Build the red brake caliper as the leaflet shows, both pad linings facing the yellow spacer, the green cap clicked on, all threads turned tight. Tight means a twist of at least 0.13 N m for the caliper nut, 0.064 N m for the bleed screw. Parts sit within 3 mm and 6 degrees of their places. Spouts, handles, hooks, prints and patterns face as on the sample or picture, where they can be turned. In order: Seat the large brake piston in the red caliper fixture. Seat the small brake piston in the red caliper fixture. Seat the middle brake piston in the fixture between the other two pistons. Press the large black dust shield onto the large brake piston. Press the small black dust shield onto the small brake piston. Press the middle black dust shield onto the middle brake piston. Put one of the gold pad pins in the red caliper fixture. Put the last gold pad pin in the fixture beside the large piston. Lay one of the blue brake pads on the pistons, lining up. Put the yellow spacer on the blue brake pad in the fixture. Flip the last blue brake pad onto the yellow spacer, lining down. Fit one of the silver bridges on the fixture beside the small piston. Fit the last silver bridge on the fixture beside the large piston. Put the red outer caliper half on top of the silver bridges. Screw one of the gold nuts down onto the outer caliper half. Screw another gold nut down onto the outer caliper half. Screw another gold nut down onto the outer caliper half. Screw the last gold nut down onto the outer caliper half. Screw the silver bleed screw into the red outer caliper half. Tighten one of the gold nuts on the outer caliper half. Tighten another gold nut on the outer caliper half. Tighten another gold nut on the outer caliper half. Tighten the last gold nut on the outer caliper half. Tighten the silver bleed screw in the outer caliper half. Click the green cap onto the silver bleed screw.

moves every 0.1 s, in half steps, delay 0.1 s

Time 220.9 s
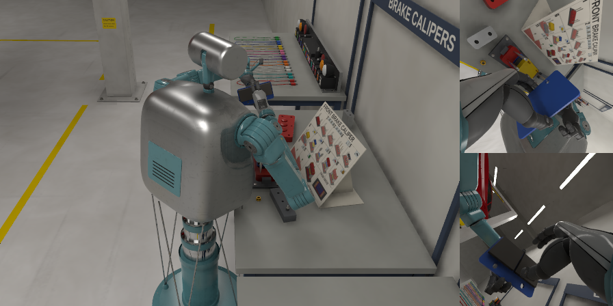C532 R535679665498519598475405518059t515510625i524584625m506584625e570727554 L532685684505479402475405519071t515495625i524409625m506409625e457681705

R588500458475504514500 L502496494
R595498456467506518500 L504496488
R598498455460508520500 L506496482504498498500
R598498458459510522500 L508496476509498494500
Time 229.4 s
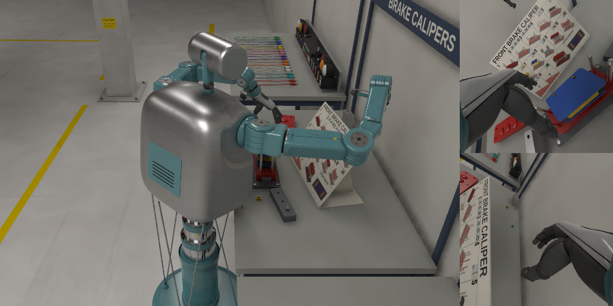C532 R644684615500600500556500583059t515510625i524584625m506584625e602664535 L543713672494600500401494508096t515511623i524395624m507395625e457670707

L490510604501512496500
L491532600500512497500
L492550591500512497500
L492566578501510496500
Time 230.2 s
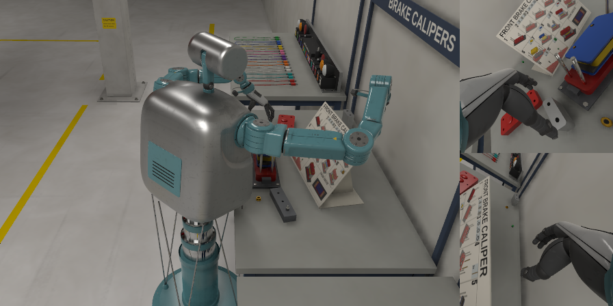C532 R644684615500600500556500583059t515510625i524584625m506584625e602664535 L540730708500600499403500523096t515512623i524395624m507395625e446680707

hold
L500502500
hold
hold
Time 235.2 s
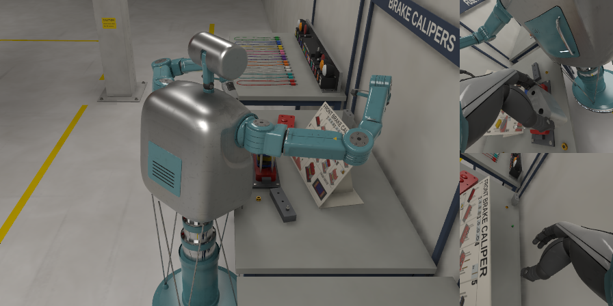C532 R644684615500600500556500583059t515510625i524584625m506584625e602664535 L504701666500600501456499590078t515500624i523407625m506407625e430668708

L493470455497518500500e530488503
L494478471498508499500
L498488486
hold
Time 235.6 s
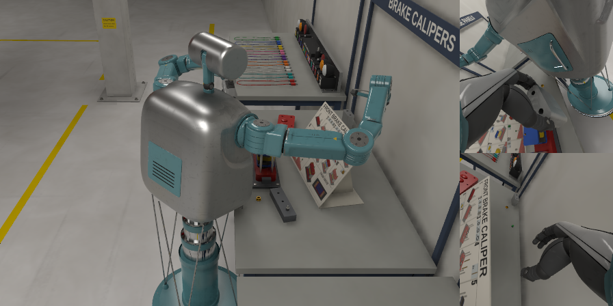C532 R644684615500600500556500583059t515510625i524584625m506584625e602664535 L503694656500600501472500596078t515500624i523407625m506407625e438665709

hold
L500498500
hold
B500502497
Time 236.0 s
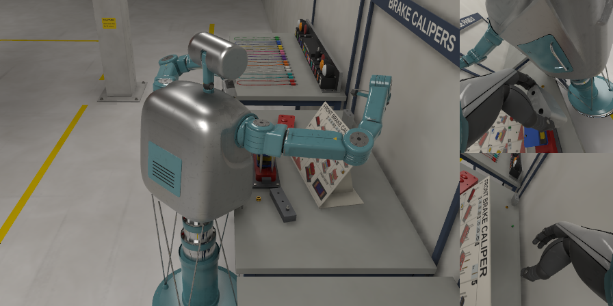C532 R644684615500600500556500583059t515510625i524584625m506584625e602664535 L503695656500600500472500596078t515500624i523407625m506407625e438666709

B500505492
B499509486
B499514480
B499518474
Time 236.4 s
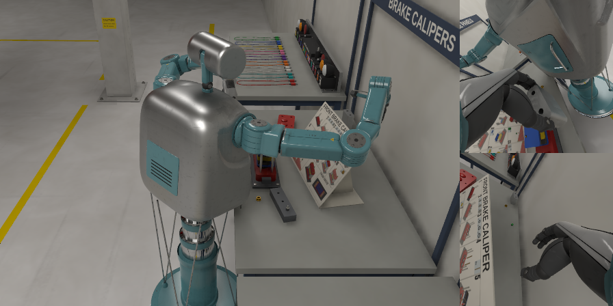C532 R642684611500600500559500581059t515510625i524584625m506584625e597664533 L503695657500600500476500597078t515500624i523407625m506407625e440666713

B499521469
B498524463
B498527458
B499531453
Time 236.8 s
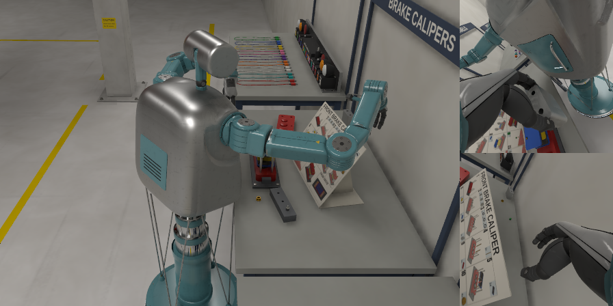C532 R637684599500600500568500574059t515510625i524584625m506584625e584664526 L504695660500600500487500599078t515500624i523407625m506407625e447666722

B499534448
B499537444
B498540440
Lt500469498m500516498 B498543436
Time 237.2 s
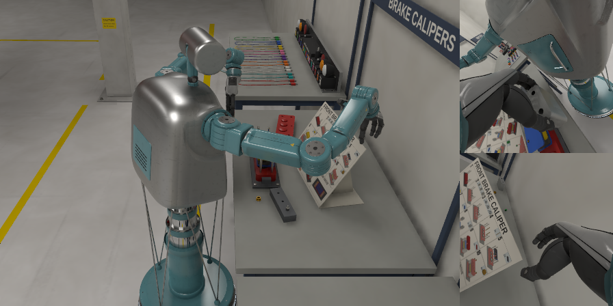C532 R628684584500600500578500563059t515510625i524584625m506584625e568664521 L505695664500600500502500600078t515500624i523407625m506407625e456666732

B499545432
B499547428
B499549425
B499551423
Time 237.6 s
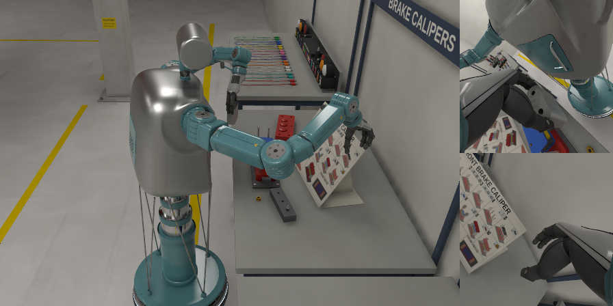C532 R608684563500600500591500542059t515510625i524584625m506584625e531664516 L508695670500600500526500597078t514500624i524407625m506407625e480666750

B499552421
B500553419
B500554418
B499555417
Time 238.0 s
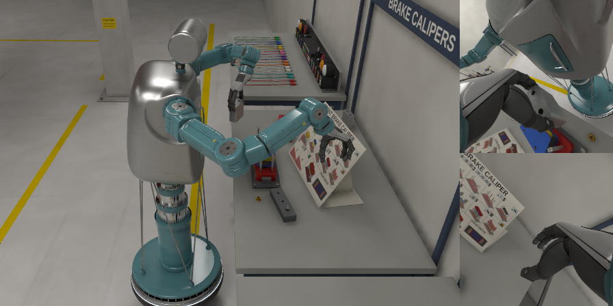C532 R584684547500600500598500519059t515510625i524584625m506584625e498664520 L513695676500600500549500587078t514500624i524407625m506407625e505666760

B499556416
B499556416
B499555416
B500555416
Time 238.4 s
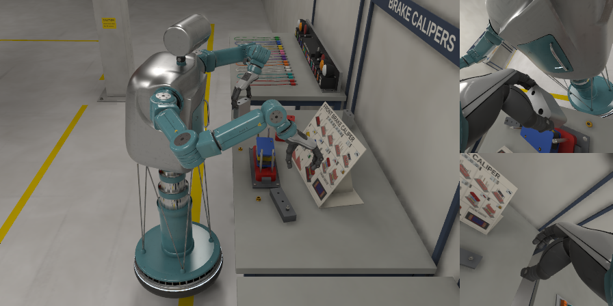C532 R555684538500600500600500493059t515510625i524584625m506584625e464664534 L520695680500600500570500572078t514500624i524407625m506407625e533666763

B500554417
B499553419
B499552421
B499551423
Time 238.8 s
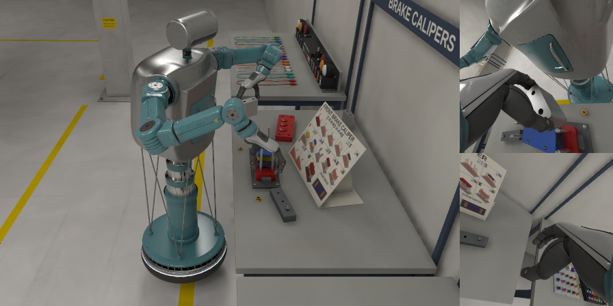C532 R529684535500600500596500471059t515510625i524584625m506584625e443664549 L526695682500600500584500555078t514500624i524407625m506407625e554666761

B499549426
B499547429
B499545432
B499543435
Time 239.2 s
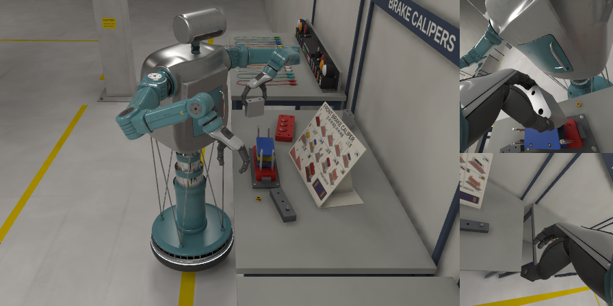C532 R503684539500600500587500450059t515510625i524584625m506584625e422664572 L533695683500600500594500535078t514500624i524407625m506407625e578666753

Lt502469498 B498540439
B498537443
B499534448
B499531453
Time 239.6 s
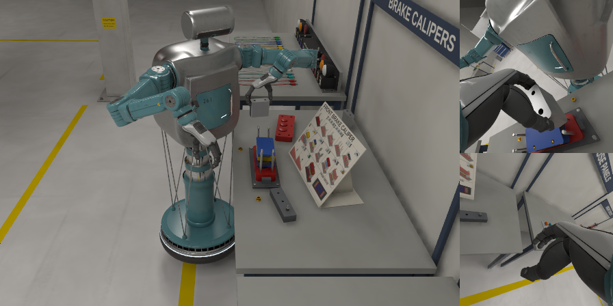C532 R480684548500600500575500434059t515510625i524584625m506584625e406664599 L539695682500600500599500515078t515500624i524407625m506407625e600666740

B499528458
B498524463
B498521469
B499517474
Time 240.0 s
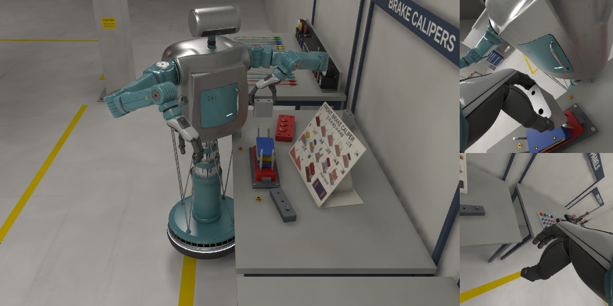C532 R469684554500600500567500426059t515510625i524584625m506584625e402664611 L542695681500600500600500504078t515500624i524407625m506407625e608666733

B499513480
B499509485
B500506491
hold
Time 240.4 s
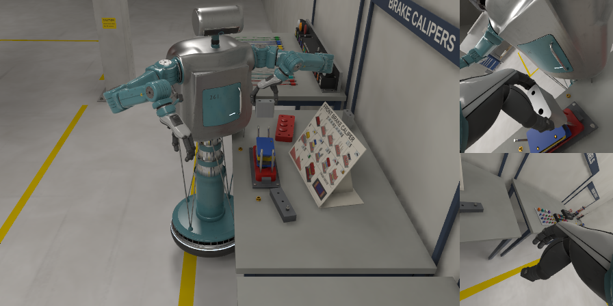C532 R463684558500600500563500422059t515510625i524584625m506584625e399664621 L543695681500600500600500498078t515500624i524407625m506407625e613666727

hold
hold
hold
hold
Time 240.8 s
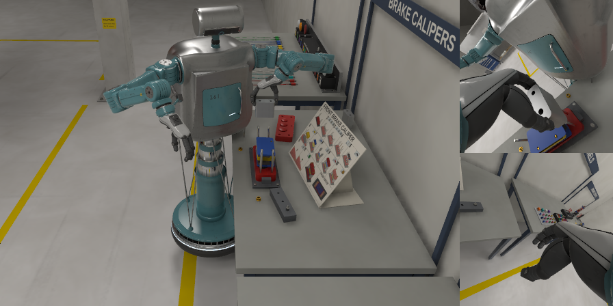C532 R463684557500600500563500422059t515510625i524584625m506584625e399664621 L543695680500600500600500499078t515500624i524407625m506407625e613666727

hold
L499504497
L500510494500498500500
L499520491
L500528489500496500500
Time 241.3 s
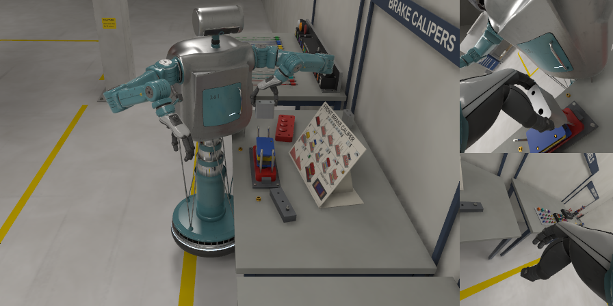C532 R463684557500600500563500422059t515510625i524584625m506584625e399664621 L544697679500600500600500499078t515500624i524407625m506407625e613667727

L500532494
L501528498
L500516500
hold
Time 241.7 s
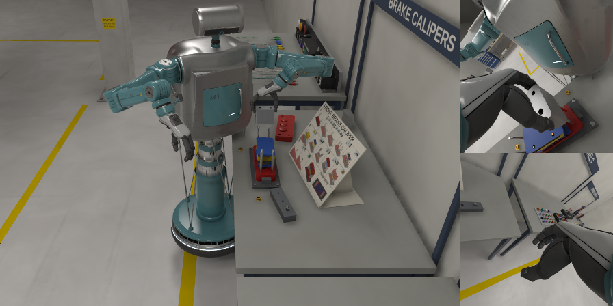C532 R464684557500600500563500422059t515510625i524584625m506584625e399664621 L544703678500600500600500501078t515500624i524407625m506407625e613670727

hold
hold
L499506502
L497512501
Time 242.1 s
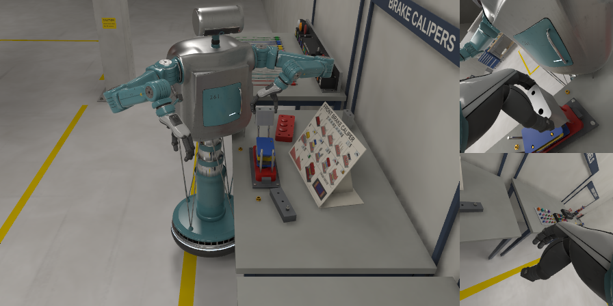C532 R464684557500600500563500422059t515510625i524584625m506584625e399664621 L544704678500600500600500501078t515500624i524407625m506407625e613670727

L497514501
L500510500
L500508500
L500506500
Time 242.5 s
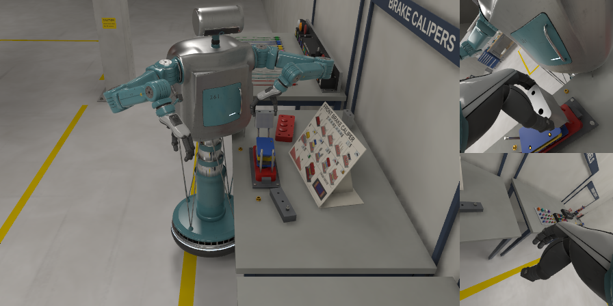C532 R463684557500600500563500422059t515510625i524584625m506584625e399664621 L543707678500600500600500501078t515500624i524407625m506407625e613672728

Lt503470499i499517501
hold
hold
L500514500
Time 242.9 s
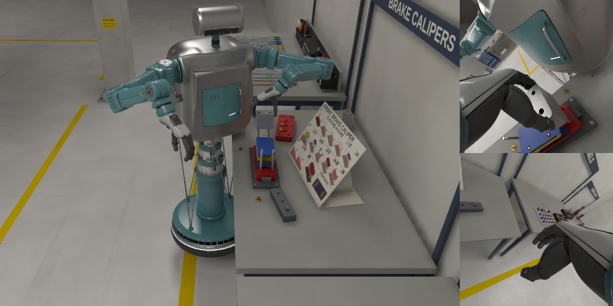C532 R463684557500600500563500422059t515510625i524584625m506584625e399664621 L543708678500600500600500501078t516500624i523407626m506407625e613672728

L500534500
L499544502t500469498i499516500
L499546502
L500548500e501514509
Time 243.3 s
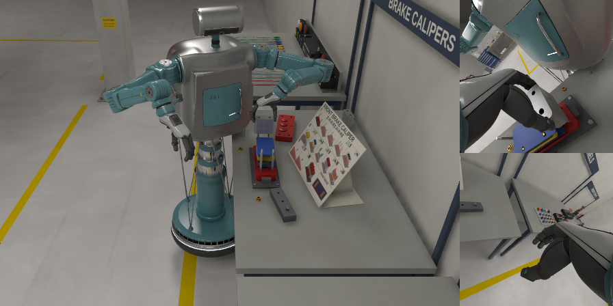C532 R464684557500600500563500422059t515510625i524584625m506584625e399664621 L543715678500600500600500501078t516500624i523407626m506407625e613675729

L500548500
L500546500
L498546499
L498546499
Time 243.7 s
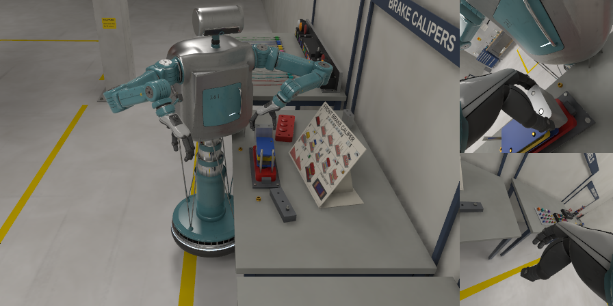C532 R463684557500600500563500422059t515510625i524584625m506584625e399664621 L543728678500600500600500501078t515500624i523407626m506407625e612680730

L500542500
L500532500
L499520502
L500508500
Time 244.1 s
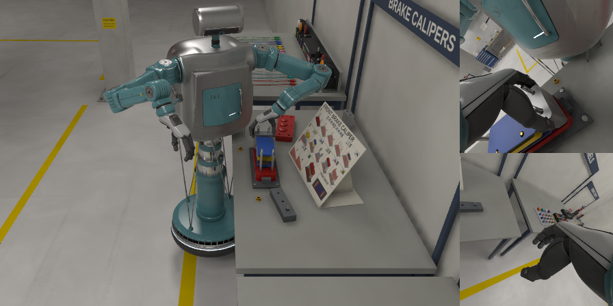C532 R464684557500600500563500422059t515510625i524584625m506584625e399664621 L543735678500600500600500501078t515500624i523407626m506407625e611684731

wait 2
L500500500t500476500i499512501m500512499
Lt500492501i500504501m500504500
Lt500501500i500499500m500499500
L499496502t500501500i500499500m500499500
L499476502t500501500i500498500m500498500
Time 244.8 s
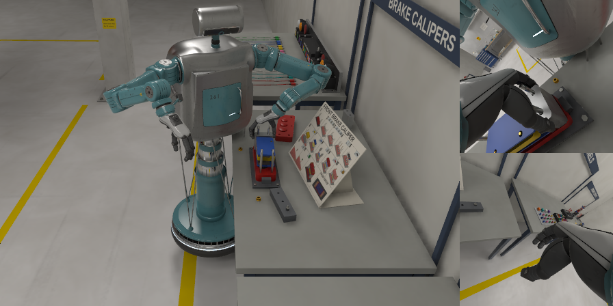C532 R463684557500600500563500422059t515510625i524584625m506584625e399664621 L543735678500600500600500501082t515503624i523406626m506406625e611684731

L500452500t500501500i500498500m500498500
L500424500t500504500i500495500m500494500
L502404501t501509499i500490499m500490500e508454494
L510402508t501507499i500492499m500491500e509450503
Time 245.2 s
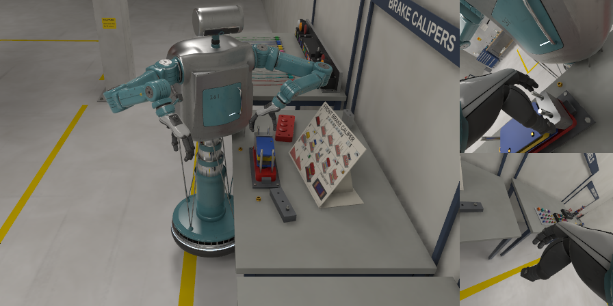C532 R463684557500600500563500422059t515510625i524584625m506584625e399664621 L543721678500600499600500501093t515507624i524400625m506400625e613677730

L523412514t500504499
L548434532
L571456546
L588478558
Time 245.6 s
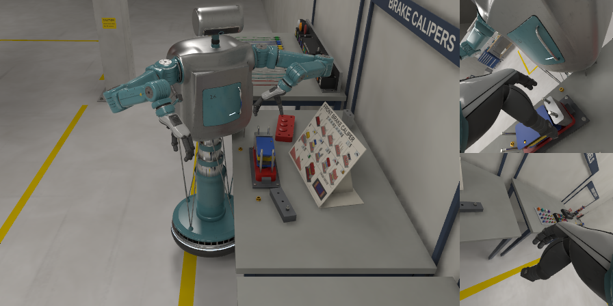C532 R463684557500600500563500422059t515510625i524584625m506584625e399664621 L550707683500600499600500501096t515511623i524395625m506395625e614671735

L594492563
L596500564500498500500
L596502564500492500500
L596502564502478501500
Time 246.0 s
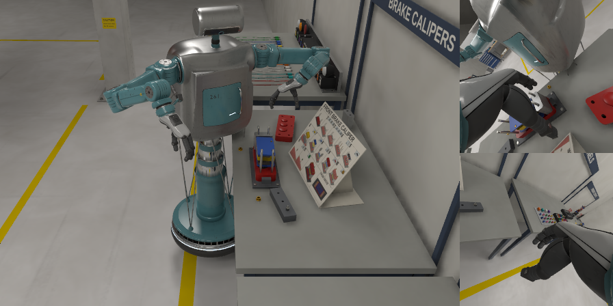C532 R463684557500600500563500422059t515510625i524584625m506584625e399664621 L572705698499600498600501503096t515511623i524395625m506395625e613667763

L596502564503466499500
L596502564503456499500
L596500564501448498500e450472595
L596500564501446498500e447478583
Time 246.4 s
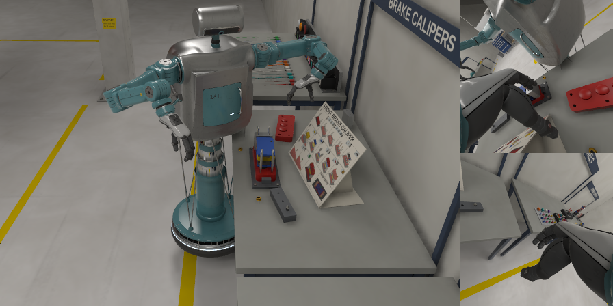C532 R463684557500600500563500422059t515510625i524584625m506584625e399664621 L593705711500600499594501533096t515511623i524395625m506395625e605660785

L594500563500446500500e451482566
L594502563502446501500e455482554
L596502564503446499500e461486544
L596508564503446499500
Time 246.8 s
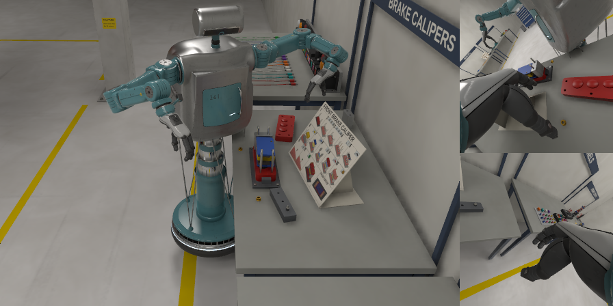C532 R463684557500600500563500422059t515510625i524584625m506584625e399664621 L613705725499600499574501567096t515511623i524395625m506395625e595657797

L595514561501446498500
L593524560501448498500
L591532560501448498500
L589540559500446500500
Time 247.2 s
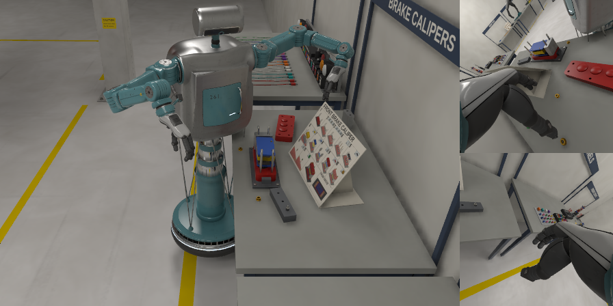C532 R463684557500600500563500422059t515510625i524584625m506584625e399664621 L630709736500600499547501588096t515511623i524395625m506395625e592656801

L586546556500446500500
L584552555503446499500
L585554553503450499500
L581556552501460498500
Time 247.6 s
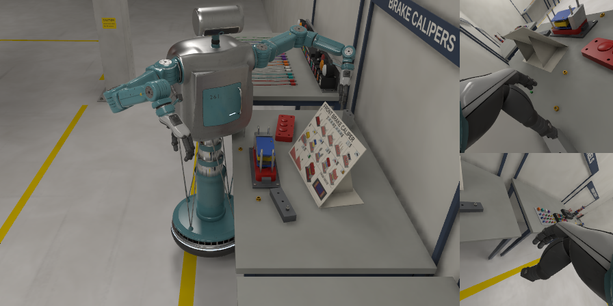C532 R463684557500600500563500422059t515510625i524584625m506584625e399664621 L651720750499600500506500600096t515511623i524395625m506395625e592657800

L573558545501472498500
L553554531501484498500
L530546517
L513528507
